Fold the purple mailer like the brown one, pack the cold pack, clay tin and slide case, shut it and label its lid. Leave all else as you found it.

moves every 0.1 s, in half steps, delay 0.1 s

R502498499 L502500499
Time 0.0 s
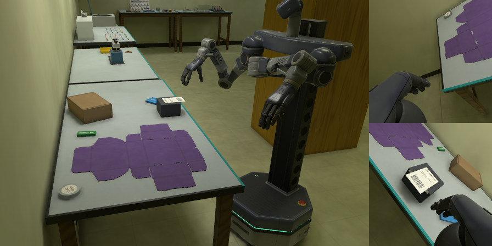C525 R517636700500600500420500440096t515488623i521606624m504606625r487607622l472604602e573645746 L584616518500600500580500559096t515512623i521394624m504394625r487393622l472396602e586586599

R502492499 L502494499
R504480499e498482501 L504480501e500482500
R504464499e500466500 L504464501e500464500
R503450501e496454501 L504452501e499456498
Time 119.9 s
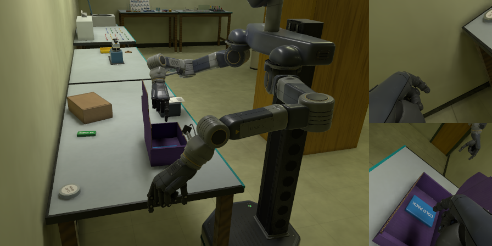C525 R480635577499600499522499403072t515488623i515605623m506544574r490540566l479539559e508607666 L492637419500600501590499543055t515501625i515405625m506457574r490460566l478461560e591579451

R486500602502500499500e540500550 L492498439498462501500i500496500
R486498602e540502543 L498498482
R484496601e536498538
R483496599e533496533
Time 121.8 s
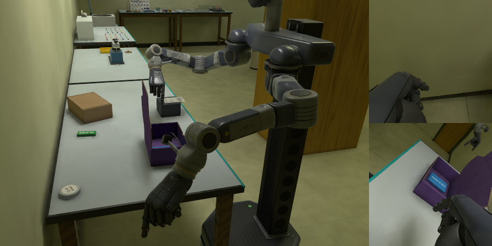C525 R473635623500600500522500402072t515488623i515605623m506544574r490540566l479539559e526606686 L489637405500600501574500567063t515506625i515400625m506457574r490460566l478461560e581577451

B507504455
R499500503 B508505444
B509506435
B510506430
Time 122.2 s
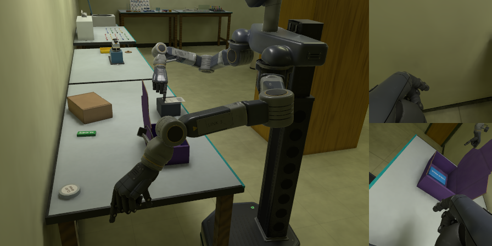C525 R477635637500600500509500400072t515488623i515605623m506544574r490540566l479539559e538606692 L464637418500600501582500557063t515506625i515400625m506457574r490460566l478461560e562577453

B511506428
B511506429
B510506433
B508506440
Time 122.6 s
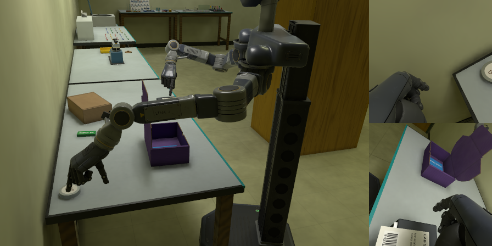C525 R488635658500600500487500401072t515488623i515605623m506544574r490540566l479539559e559606699 L428637447500600501593500538063t515506625i515400625m506457574r490460566l478461560e531577460

B507505450
B505504463
B503502477
B501501490
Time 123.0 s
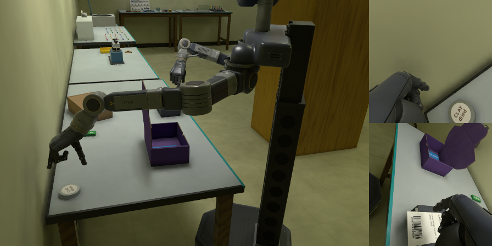C525 R498635671500600500472500404072t515488623i515605623m506544574r490540566l479539559e575606700 L406637473500600500597500523063t515506625i515400625m506457574r490460566l478461560e510577469

hold
hold
hold
hold
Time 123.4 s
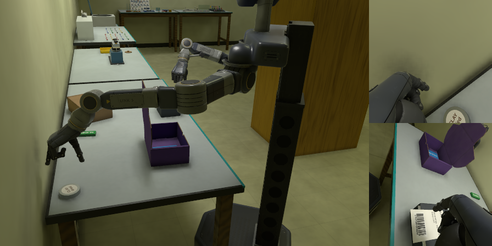C525 R500635673500600500470500405072t515488623i515605623m506544574r490540566l479539559e577606700 L404637475500600500598500521063t515506625i515400625m506457574r490460566l478461560e508577470

hold
hold
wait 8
L505496496
L508500493498498501500
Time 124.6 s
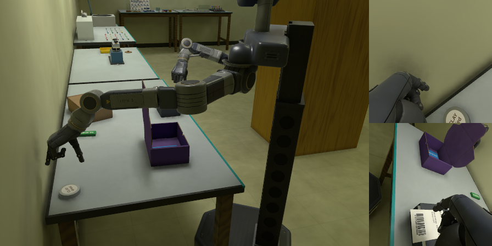C525 R500635673500600500470500405072t515488623i515605623m506544574r490540566l479539559e577606700 L404637475500600500598500521063t515506625i515400625m506457574r490460566l478461560e508577470

L506526494
L504556499
L503572501
L502568499e490536508
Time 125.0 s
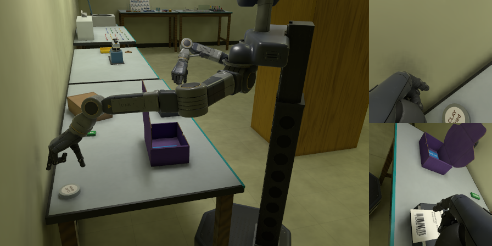C525 R500635673500600500470500405072t515488623i515605623m506544574r490540566l479539559e577606700 L405643474500600500598500522063t515506625i515400625m506457574r490460566l478461560e508580470

L502542499e494518506
hold
hold
hold
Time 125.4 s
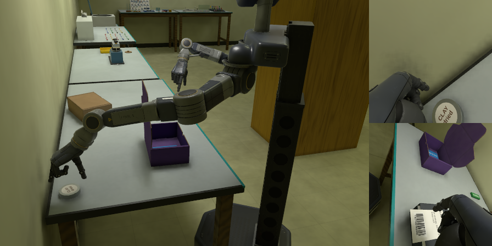C525 R500635673500600500470500405072t515488623i515605623m506544574r490540566l479539559e577606701 L405653474500600500598500522063t515506625i515400625m506457574r490460566l478461560e507585470

hold
hold
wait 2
L503518501
L503538501
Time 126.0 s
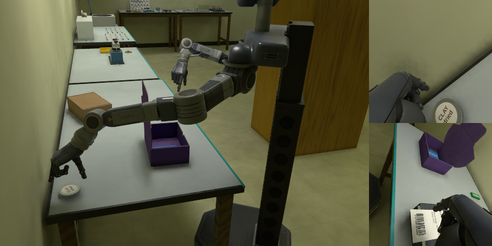C525 R500635673500600500470500405072t515488623i515605623m506544574r490540566l479539559e577607701 L405653474500600500598500522063t515506625i515400625m506457574r490460566l478461560e507585470

L502544499t500496501i500503501r500500499
L502538499t500498500i500501500r500500499
L503534501t500498500i500501500
L503528501t500494501i500505501m501500498r500500498l501500498
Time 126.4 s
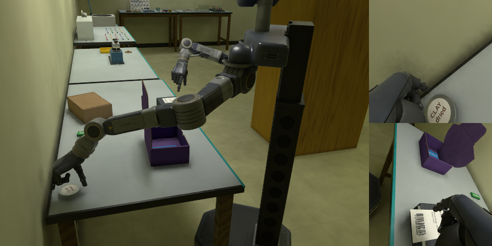C525 R500635673500600500470500405072t515488623i515605623m506544574r490540566l479539559e577607701 L405661474500600500598500522060t515504625i515402626m506457574r490460566l478461560e507590472

L503514501t500501500i500497499m501500500r500500501l501500500
Lt500498500i500497499r500500501
Lt500494500i500501500m500500498r500499499l500499499
Lm500500497r500500497l501500497
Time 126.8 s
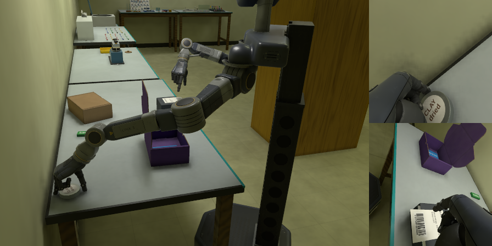C525 R500635673500600500470500405072t515488623i515605623m506544574r490540566l479539559e577606700 L405665474500600500598500522056t515502625i515407627m507457574r490460566l479461559e506593473

Lt500490501i500506501m500500497r500500497l501500497
Lt500491500i500505500m500500497r500500497l501500498
Li500505500m500500497r500500497l500500498
L502494499m500500497l500500498
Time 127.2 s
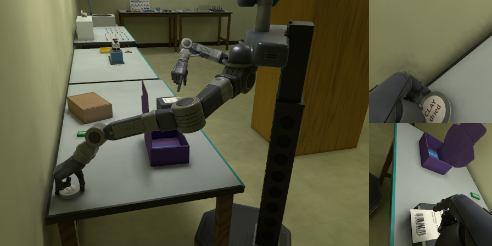C525 R500635673500600500470500405072t515488623i515605623m506544574r490540566l479539559e577607700 L405665474500600500598500522045t515495626i515412628m507457570r490460562l479461556e506593472

L502476499t500492500m500500497r500500497l500500498e499482498
L502452499t500490501m500500497l500499498e498470494
L503426501m500500497r500499497l500499498e501460491
L503410501l500499498e508456491
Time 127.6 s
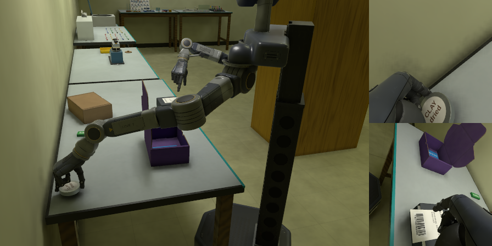C525 R500635673500600500470500405072t515488623i515605623m506544574r490540566l479539559e577606700 L405660474500600500598500522045t515496625i515414628m507457566r490460559l479460554e507589472

L503404501t501490500m500499498e504450492
L503412501r499499499l500499499
L503446501
L502476499
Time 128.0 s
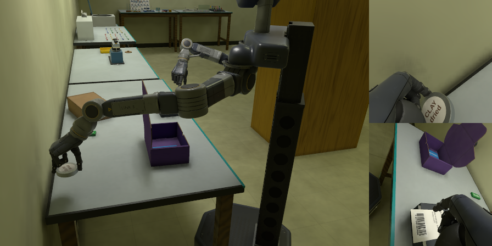C525 R500635673500600500470500405072t515488623i515605623m506544574r490540566l479539559e577607701 L405642474500600500597500522045t515496626i515414628m507456564r490459557l478459552e508579469

Lm500499499r500499499
L502500499
hold
hold
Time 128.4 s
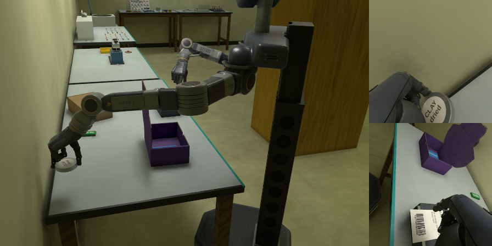C525 R500635673500600500470500405072t515488623i515605623m506544574r490540566l479539559e577607701 L405639474500600500598500522046t515496625i515414628m507455563r490458556l478459551e508578469

hold
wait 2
R516500545
R529500591
R536500610e522480509
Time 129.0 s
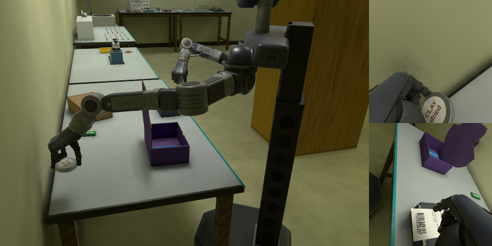C525 R501635676500600500470500405072t515488623i515605623m506544574r490540566l479539559e578607701 L405639474500600500598500522046t515496625i515414628m507455562r490458556l478459551e508578469

R534500611e516474509
R533498609e505474509
R530498600e498476507
R519500561e494480506
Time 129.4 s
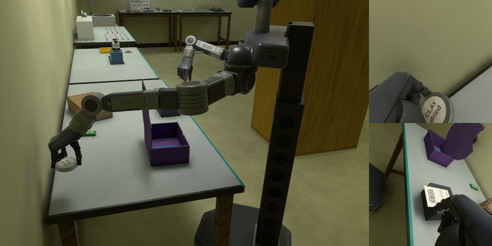C525 R508635700500600499470499405072t515488623i515605623m506544574r490540566l479539559e582603703 L405639474500600500598500522046t515496625i515414628m507455562r490458556l478459551e508578469

hold
hold
R503498497
hold
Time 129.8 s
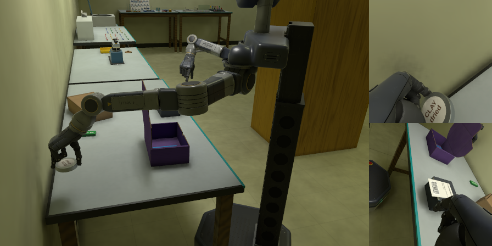C525 R511635708500600499470499405072t515488623i515605623m506544574r490540566l479539559e582600703 L405639474500600500598500522046t515496625i515414628m507455562r490458556l478459551e508578469

B500500502
B500499509
B501497521
B501495533
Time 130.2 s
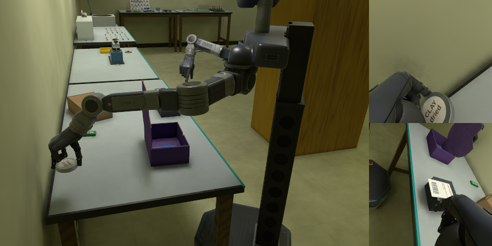C525 R510635708500600500471500404072t515488623i515605623m506544574r490540566l479539559e580600703 L406639473500600500597500523046t515496625i515414628m507455562r490458556l478459551e510578469

B501494543
B502493551
B502492560
B502491567
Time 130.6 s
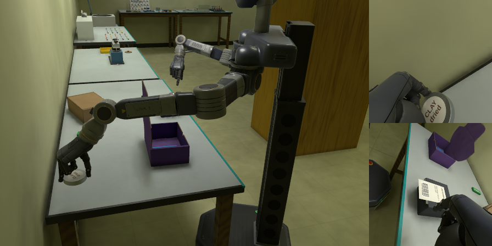C525 R494635699500600500483500401072t515488623i515605623m506544574r490540566l479539559e565600704 L420639453500600500594500535046t515496625i515414628m507455562r490458556l478459551e523578463

B503490572
B503489575
B503489577
B503490577
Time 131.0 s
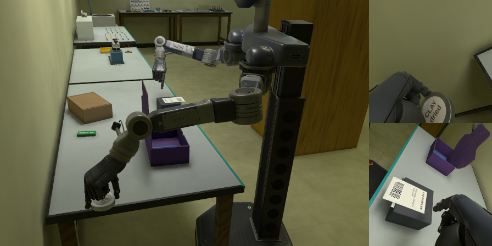C525 R469635681500600500505500400072t515488623i515605623m506544574r490540566l479539559e537600701 L450639425500600500584500554046t515496625i515414628m507455562r490458556l478459551e549578456

B503490576
B502490573
B502491567
B502492560
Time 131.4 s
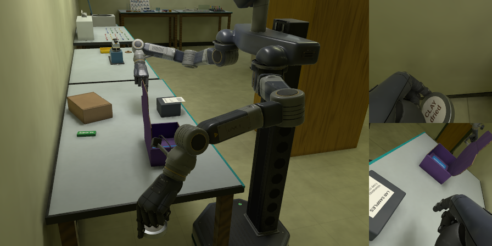C525 R448635655500600500528500404072t515488623i515605623m506544574r490540566l479539559e509600691 L489639402500600500569500572046t515496625i515414628m507455562r490458556l478459551e578578455

B502493552
Lt499490500r500499499 B502494544
B501496533
B501497522
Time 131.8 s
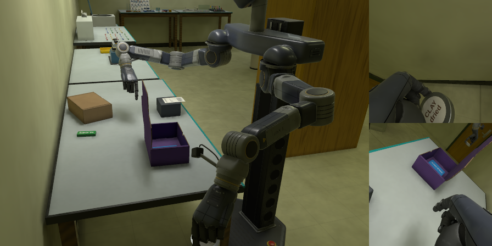C525 R436635635500600500543500410072t515488623i515605623m506544574r490540566l479539559e491600680 L518639392500600500556500583046t515495625i515414628m507455562r490458556l478459551e597578458

B500498510
hold
R501500502
hold
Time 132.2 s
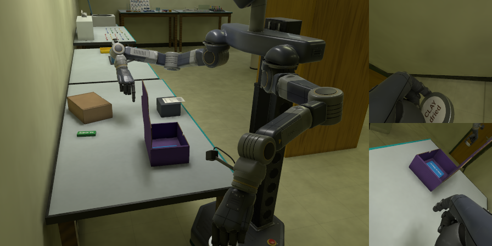C525 R434635629500600500547500412072t515488623i515605623m506544574r490540566l479539559e487600676 L526639390500600500553500585046t514495625i515414628m507455562r490457556l478459551e602578460

hold
hold
Lt501490501
hold
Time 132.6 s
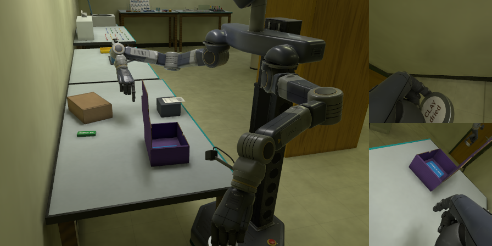C525 R434635629500600500547500412072t515488623i515605623m506544574r490540566l479539559e487600676 L526639390500600500553500585046t514495625i515414628m507455562r490457556l478459551e602578460

hold
hold
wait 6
L489498548500506500500
L477496593500512500500
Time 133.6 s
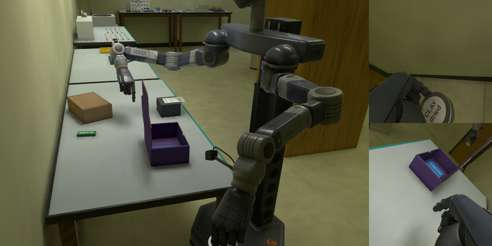C525 R434635629500600500547500412072t515488623i515605623m506544574r490540566l479539559e487600676 L526639390500600500553500585046t515495626i515414628m507455562r490457556l478459551e602578460

L474494610500514500500e533474510
L476496610500514500500e524474509
L478498607500516500500e517478507
L478498607502516499500e510484505
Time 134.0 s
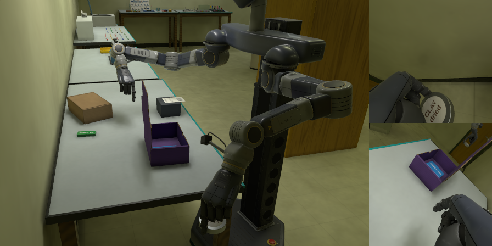C525 R434635630500600500547500412072t515488623i515605623m506544574r490540566l479539559e487600676 L521638412500600499561501579046t515495626i515414628m507455562r490457556l478459551e609573462

L478496607503516501500e503486503
L478498609503516501500e501490502
L480496608500516500500e494490500
L480496608500516500500e487492498
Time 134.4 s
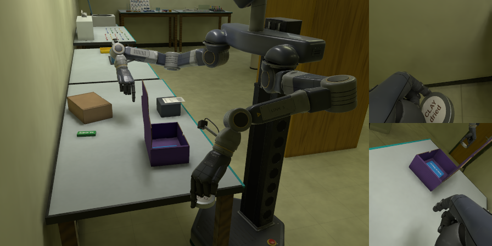C525 R434635629500600500547500412072t515488623i515605623m506544574r490540566l479539559e487600676 L516638435500600500570500571046t515495626i515414628m507455562r490457556l478459551e612570463

L478496609502516499500e484494495
L478498609502516499500e472496493
L478498607500516500500e465498491
L479498606500516500500e461498490
